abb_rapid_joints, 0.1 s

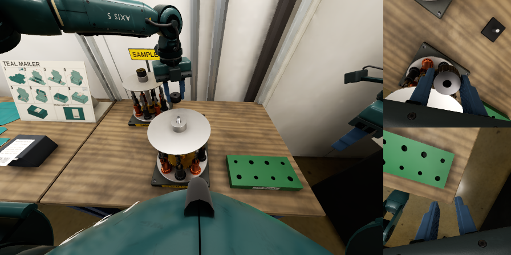R joints 127 86 -106 125 -76 106 9, 319 -368 229, 0 0 -100, 51 -86 1, 26. L joints 120 18 -116 81 -59 81 75, 506 78 231, 0 -1 -100, 37 -93 1, 40. Torso joints 406. Base. Camera 110 3 485, 69 3 -72, 4 -100 0
T_ROB_R: MoveAbsJ [126.8,86.2,-105.8,124.6,-76.2,105.6,9.4], vmax, fine, tool0;
T_ROB_R: g_MoveTo 25.5;
T_ROB_L: MoveAbsJ [120.3,18.2,-116.0,80.6,-58.5,80.5,74.8], vmax, fine, tool0;
T_ROB_L: g_MoveTo 39.5;
Set_torso [406.4];
Set_base [0.0,0.0,0.0];

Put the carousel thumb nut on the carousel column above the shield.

T_ROB_R: MoveAbsJ [126.8,86.3,-105.8,124.7,-76.2,105.6,9.4], vmax, fine, tool0;
T_ROB_L: MoveAbsJ [125.1,17.7,-116.9,82.8,-54.4,81.7,94.4], vmax, fine, tool0;
T_ROB_L: g_MoveTo 0.8;
